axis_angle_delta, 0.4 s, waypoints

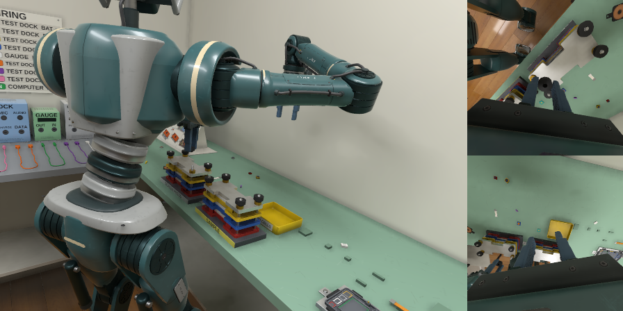R 401 -308 1132, 0 0 -100, -11 -99 -1, 40. L 277 -36 995, 0 0 -100, 100 2 0, 27. Base. Camera -552 -512 1269, 89 35 -29, 39 -91 11

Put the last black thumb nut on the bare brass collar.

right position: 0.0 0.0 0.0; rotation: -0.29 0.22 0.93 0.8
left position: -2.5 -3.4 -1.9; rotation: -0.04 -0.06 -1.00 1.1; gripper: 0.0
base: 0.0 0.0 0.0
